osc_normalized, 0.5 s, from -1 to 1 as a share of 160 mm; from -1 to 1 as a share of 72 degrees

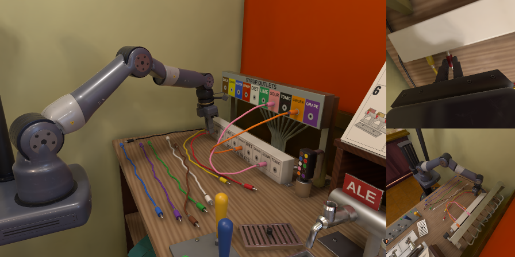R 705 214 933, 17 0 -98, 0 -100 0, 13. Base. Camera 164 -813 1335, 38 86 -32, 91 -41 0

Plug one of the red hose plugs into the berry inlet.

[0.126, -0.002, 0.005, 0.003, -0.005, -0.002, 1.00, 0.000, 0.000, 0.000]
